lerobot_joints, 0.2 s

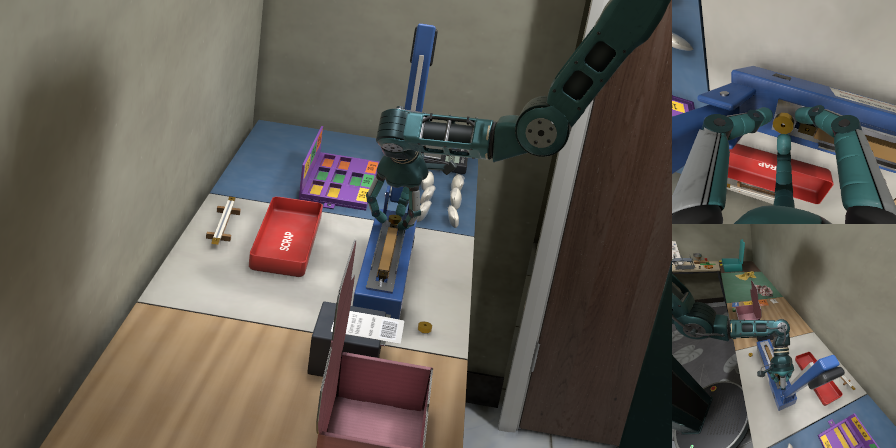R joints -12 16 67 -50 -90 -78, 479 -49 96, 7 -16 -98, -7 98 -16, 32, tips 0 -25 152, 21 12 152, -21 12 152. Torso joints 835. Base. Camera -256 1691 938, 40 -81 -42, -87 -49 11
{"j1.pos": -12.1, "j2.pos": 16.5, "j3.pos": 67.1, "j4.pos": -50.5, "j5.pos": -89.7, "j6.pos": -77.7, "grip.pos": 22, "thumb_x.pos": 0.0, "thumb_y.pos": -24.5, "thumb_z.pos": 152.0, "index_x.pos": 21.0, "index_y.pos": 12.1, "index_z.pos": 152.5, "middle_x.pos": -21.1, "middle_y.pos": 12.2, "middle_z.pos": 152.3, "t1.pos": 835.3, "forward.pos": 0.0, "left.pos": 0.0, "turn_left.pos": 0.0}

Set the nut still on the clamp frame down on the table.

{"j1.pos": -12.1, "j2.pos": 16.5, "j3.pos": 67.0, "j4.pos": -50.5, "j5.pos": -89.6, "j6.pos": -77.7, "grip.pos": 21, "thumb_x.pos": 0.0, "thumb_y.pos": -22.1, "thumb_z.pos": 152.0, "index_x.pos": 18.6, "index_y.pos": 10.9, "index_z.pos": 152.6, "middle_x.pos": -18.8, "middle_y.pos": 10.5, "middle_z.pos": 152.3, "t1.pos": 835.3, "forward.pos": 0.1, "left.pos": 0.0, "turn_left.pos": 0.0}
